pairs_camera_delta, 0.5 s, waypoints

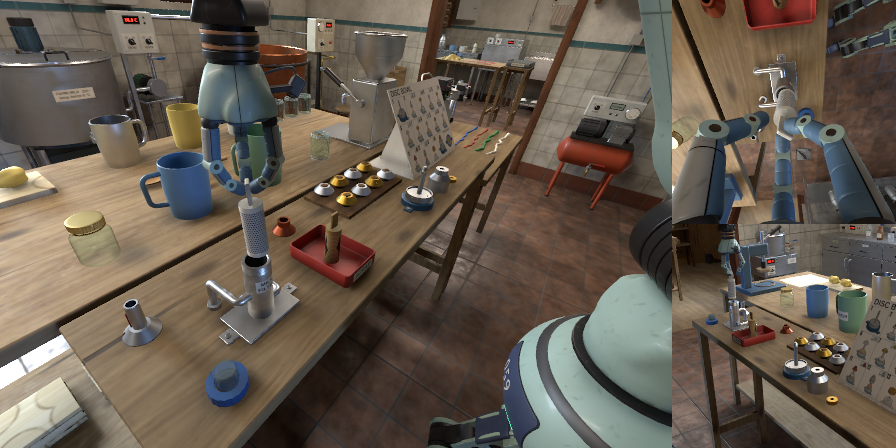R -121 -55 423, -5 83 55, 30 54 -79, 15, tips 0 -28 146, 9 4 145, -9 4 145. Base. Camera 457, 6 -83 -56

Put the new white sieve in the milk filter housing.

position x=-4 y=+51 z=+33 grip=-14 thumb thumb_x=+0 thumb_y=-1 thumb_z=+0 index index_x=-8 index_y=-1 index_z=-3 middle middle_x=+7 middle_y=-1 middle_z=-3
